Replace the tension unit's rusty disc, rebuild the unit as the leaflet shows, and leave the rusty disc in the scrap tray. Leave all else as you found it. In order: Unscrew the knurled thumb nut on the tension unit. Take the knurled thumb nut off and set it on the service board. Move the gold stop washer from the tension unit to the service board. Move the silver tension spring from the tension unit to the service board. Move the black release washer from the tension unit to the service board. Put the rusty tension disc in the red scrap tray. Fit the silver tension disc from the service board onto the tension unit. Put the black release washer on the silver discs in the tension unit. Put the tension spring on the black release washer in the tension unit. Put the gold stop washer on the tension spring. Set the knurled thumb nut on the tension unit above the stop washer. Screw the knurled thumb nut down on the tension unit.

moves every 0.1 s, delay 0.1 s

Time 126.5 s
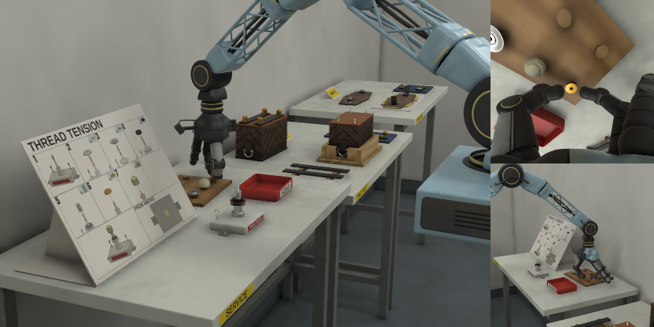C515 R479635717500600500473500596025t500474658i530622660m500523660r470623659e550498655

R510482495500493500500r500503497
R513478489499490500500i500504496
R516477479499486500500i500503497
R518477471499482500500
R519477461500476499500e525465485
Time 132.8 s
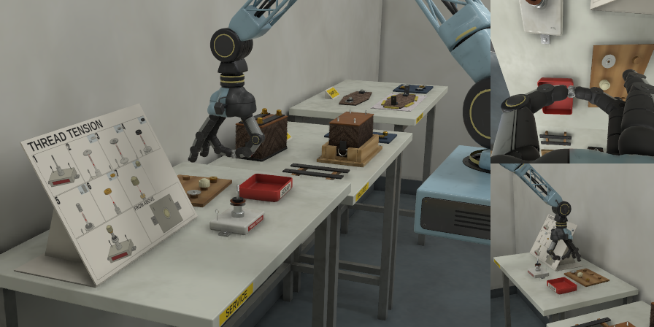C515 R491613686500600499410500544009t500481657i530598675m500513659r470595676e569471644

R484507534501520500500
R483508534501520500500
R483508534501521501500
R481510533501520501500
R479512533501520501500
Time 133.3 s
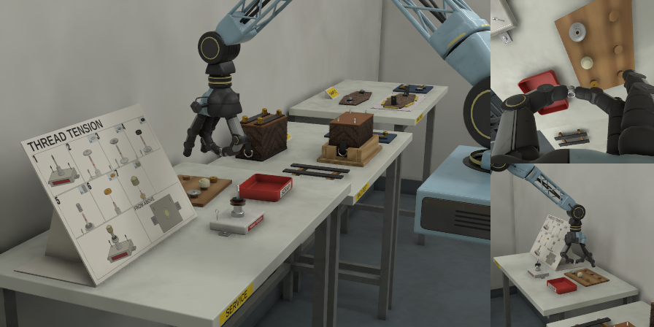C515 R483617703500600499432501573009t500481657i530598675m500513659r470595676e559483650

R478513534501520500500
R475515533501520500500
R472519531501520500500
R471522526501518501500
R472523519501515501500
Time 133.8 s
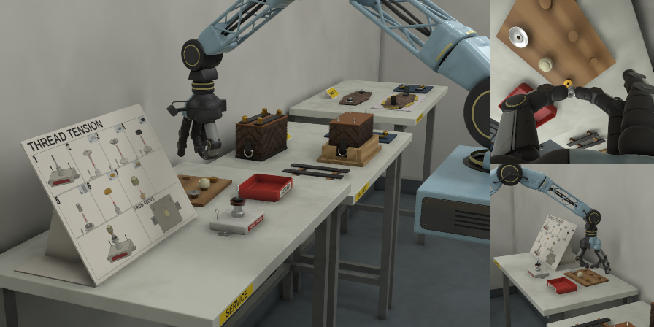C515 R470625720501600499462501593009t500481657i530598675m500513659r470595676e547503656

R477520511501512501500
R481518504501508501500
R487514500501505501500
R493512499501503500500
R497509499
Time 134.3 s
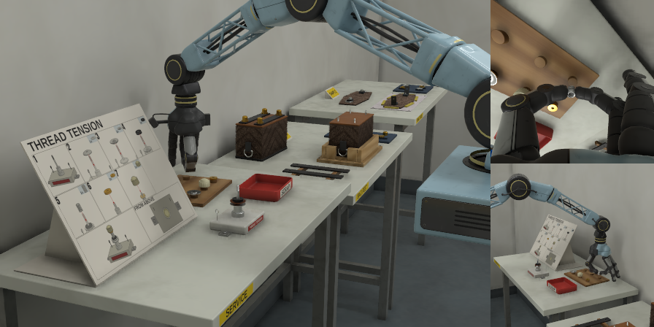C515 R460635724500600499478501598009t500481657i530598675m500513659r470595676e539515657

R499507499
R500504500500500501500
hold
hold
hold
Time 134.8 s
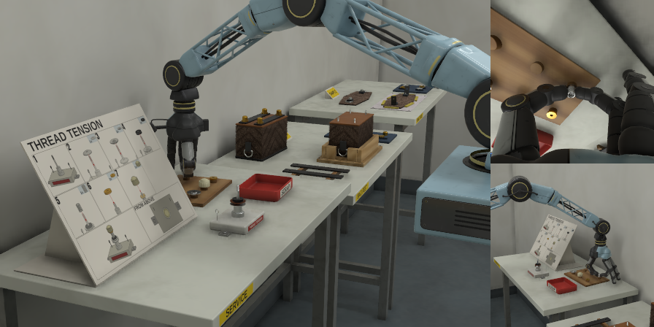C515 R460637724500600500479500598009t500481657i530598675m500513659r470595676e539516657

Rt500503499i500499500m500495498
Rt500501499m500498499
Rt500499500i500501500m500501500
Ri500501500
Rt500499500m500501500
Rt500499500m500501500
